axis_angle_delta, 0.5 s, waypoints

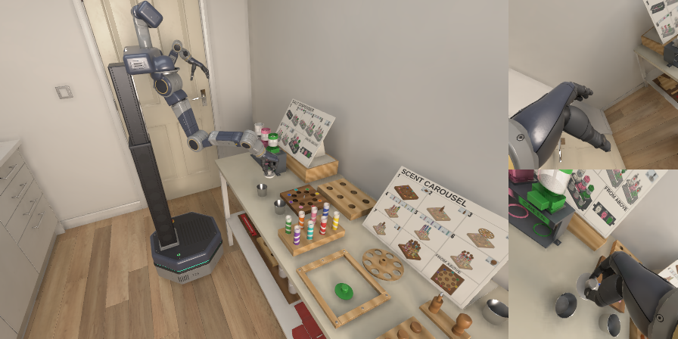R 460 -495 134, 0 -1 -100, 100 4 0, 8, tips 15 29 124, 15 61 126, 7 44 64, -9 41 57, -21 41 52. L 352 368 465, 0 0 -100, -100 0 0, 96, tips 15 12 123, 21 -106 124, 4 -106 125, -13 -107 122, -28 -104 102. Base. Camera -32 -1483 803, 33 79 -51, 91 -40 -4

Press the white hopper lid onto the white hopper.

right position: 3.2 9.5 7.6; rotation: 0.11 0.03 0.99 3.0; gripper: 0.0; thumb: 0.2 1.9 -0.6; index: 0.3 -1.8 -0.6; middle: 0.0 0.0 -0.1; ring: -0.1 0.2 -0.1; little: 0.0 0.1 -0.1
left position: 0.0 0.0 0.0; rotation: -1.00 -0.07 -0.07 0.1
base: 0.0 0.0 0.0
